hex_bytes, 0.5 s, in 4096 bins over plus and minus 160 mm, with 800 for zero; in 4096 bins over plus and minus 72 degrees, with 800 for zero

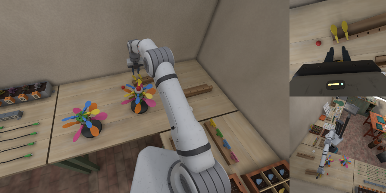R -67 658 715, -1 100 4, 98 0 19, 26. Base. Head 11 53. Camera 801, 0 80 60, 100 0 0

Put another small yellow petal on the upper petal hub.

9099E2A868157F06D8C3B800800800800800
